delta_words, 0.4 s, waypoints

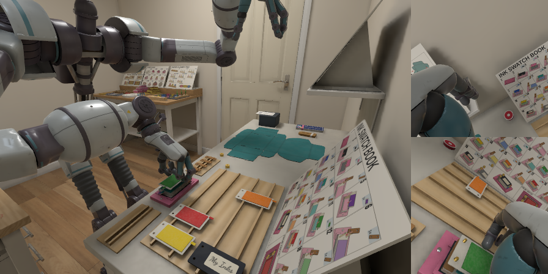R -109 369 571, -2 100 -2, 85 1 -53, 26, tips 24 26 134, 25 91 135, 9 54 84. L 168 -84 717, 0 100 0, -84 0 54, 119, tips 22 14 152, 30 -130 154, 6 -130 154. Base. Camera 412, -1 36 93, 100 2 0

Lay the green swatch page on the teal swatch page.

R down 10 tipaway 0 close 15t500504499i501496499m500500500 L right 0 B500500500
